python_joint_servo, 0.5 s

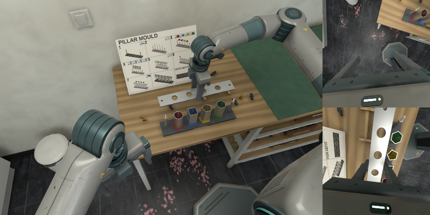R joints 99 28 -94 104 -83 89 10, 580 -94 154, 0 -1 -100, -91 41 0, 56. L joints 113 67 -76 126 -60 112 -115, 402 359 330, 0 0 -100, 0 -100 0, 128. Torso joints 698. Base. Camera 206 358 897, 46 -31 -83, -61 -79 -5
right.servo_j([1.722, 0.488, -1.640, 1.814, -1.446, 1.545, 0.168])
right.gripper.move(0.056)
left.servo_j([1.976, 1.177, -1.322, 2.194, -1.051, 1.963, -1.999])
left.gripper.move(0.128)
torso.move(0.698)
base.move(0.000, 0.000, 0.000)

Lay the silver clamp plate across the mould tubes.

right.servo_j([1.724, 0.479, -1.636, 1.861, -1.444, 1.540, 0.224])
right.gripper.move(0.046)
left.servo_j([1.975, 1.179, -1.322, 2.195, -1.051, 1.963, -1.999])
